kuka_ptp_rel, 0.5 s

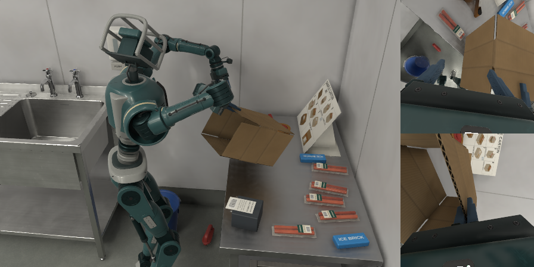R joints 117 16 -111 120 -129 82 14, 486 -20 333, 83 -1 -56, 55 15 82, 3. L joints 120 55 -112 105 108 -67 -122, 493 207 329, 25 -28 -93, 15 -93 32, 100. Torso joints 456. Base. Camera -29 -1547 1174, 18 84 -52, 97 -23 -2

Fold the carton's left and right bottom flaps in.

R: PTP_REL {A1 -1.29, A2 1.13, A3 7.55, A4 -19.83, A5 37.09, A6 -4.12, A7 -41.52}
R: GRIP(0.0)
L: PTP_REL {A1 2.41, A2 1.16, A3 -2.17, A4 4.17, A5 1.45, A6 1.33, A7 22.19}
SET_torso({t1 0.9})
